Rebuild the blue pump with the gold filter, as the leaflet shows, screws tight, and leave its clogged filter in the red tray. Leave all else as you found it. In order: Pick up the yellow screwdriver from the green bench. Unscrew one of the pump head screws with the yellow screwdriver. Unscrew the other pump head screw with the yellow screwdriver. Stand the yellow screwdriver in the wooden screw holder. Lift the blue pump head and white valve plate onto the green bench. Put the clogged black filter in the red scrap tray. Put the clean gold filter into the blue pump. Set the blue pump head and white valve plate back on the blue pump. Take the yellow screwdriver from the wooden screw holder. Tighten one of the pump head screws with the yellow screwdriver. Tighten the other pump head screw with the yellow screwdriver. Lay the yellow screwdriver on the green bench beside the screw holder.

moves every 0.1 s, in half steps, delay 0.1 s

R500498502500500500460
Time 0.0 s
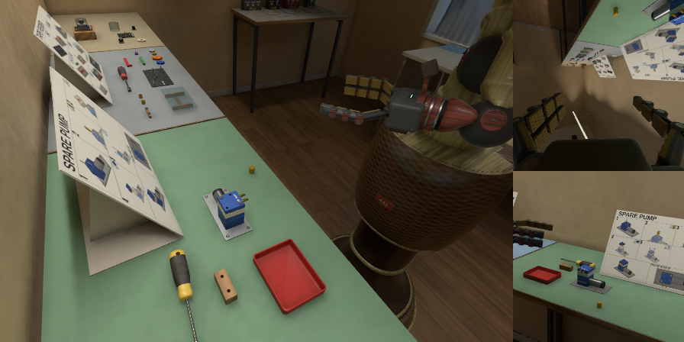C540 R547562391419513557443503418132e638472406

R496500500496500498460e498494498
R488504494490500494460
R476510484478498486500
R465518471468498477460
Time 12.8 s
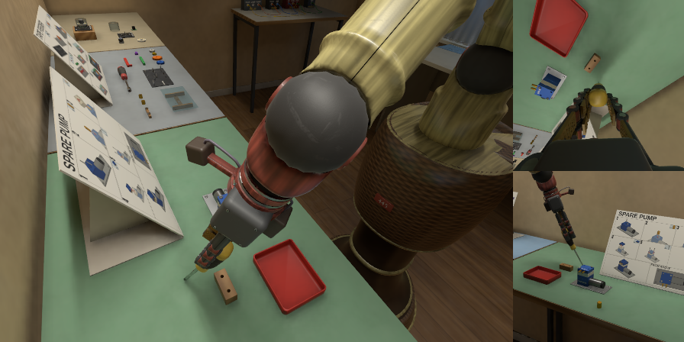C540 R488590310464592515461500408031e583474359

hold
R502490502500502498500
R502478504498506498500
R502462502490518500500
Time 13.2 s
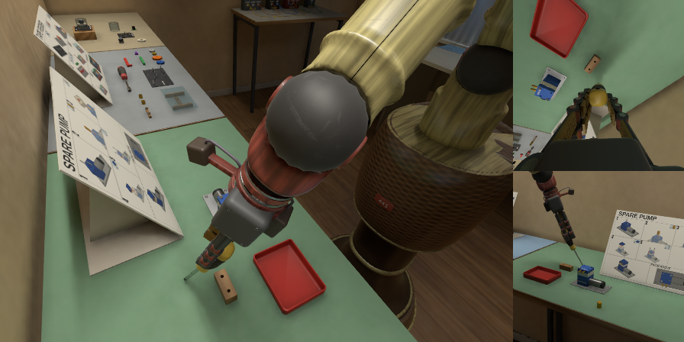C540 R488590311464592516460501408031e583474360

R506454504482534502500
R512460504474556501500
R514472506468572499500
R514480506466580497500
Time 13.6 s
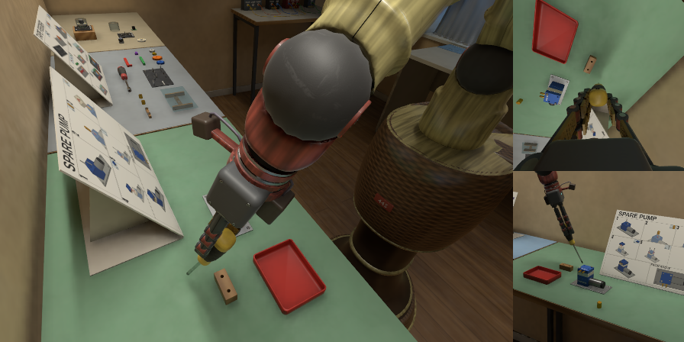C540 R490582311468594513436489424031e585471363

R512482506468582497500
R514482504470584495500
R516482504472584495500
R516484506472584493500
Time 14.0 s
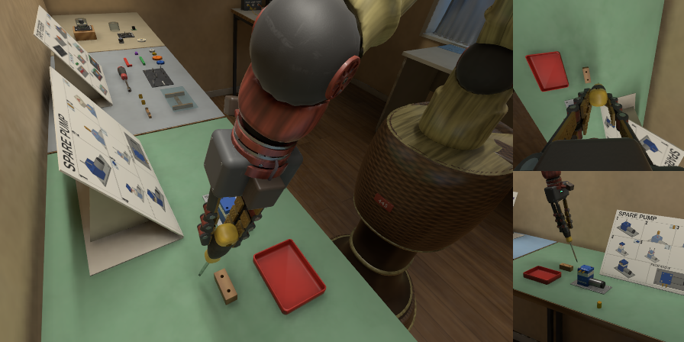C540 R492580311477597508405479475031e585469365

R514484508474584493500
R512484508476586492500
R512484504478586492500
R514486504480586490500
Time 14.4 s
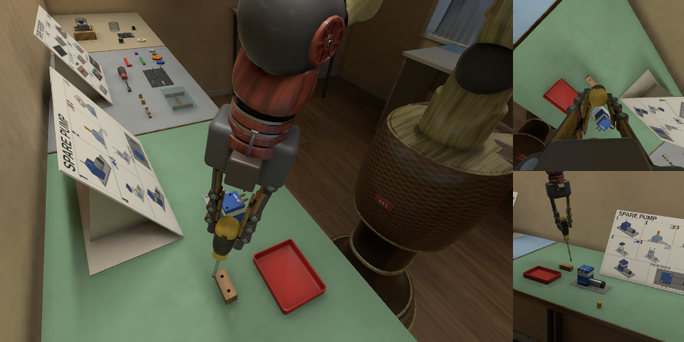C540 R495577312485599502408485536031e584468368

R514488504482586488500
R512492506484578488500
R510500504488566490500
R508510504494542494500
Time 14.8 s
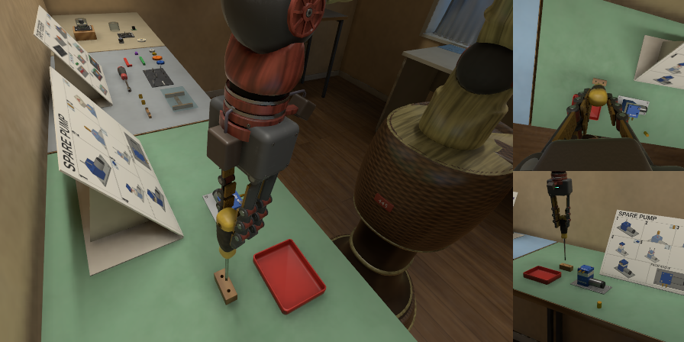C540 R497576312492600497441498581031e583467370

R504512504496522496500
R502508504
hold
hold
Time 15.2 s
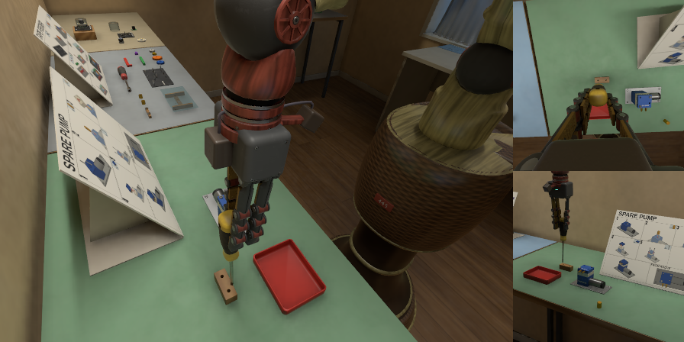C540 R498578312495600496454501589031e583468370

hold
hold
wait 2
R502498500500500502500
R502498500500500504500
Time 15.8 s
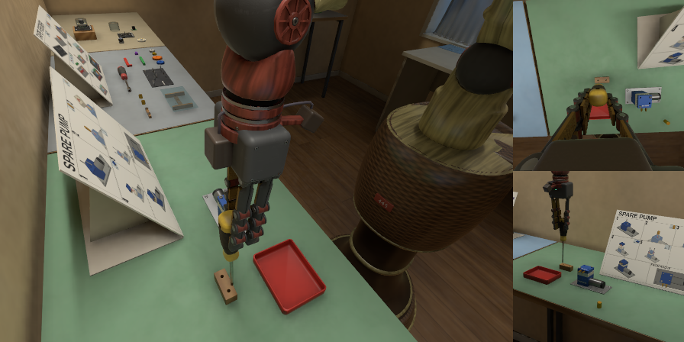C540 R498578312494600496454501589031e583468370

R502500498498498506500
R500498498
hold
hold
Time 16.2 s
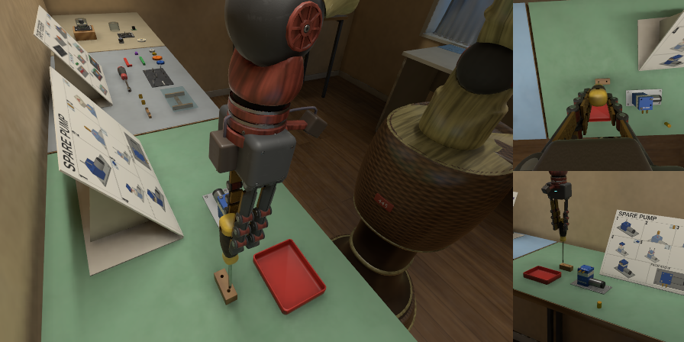C540 R498579311492600495453501588031e584468370

hold
hold
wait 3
R500496504
hold
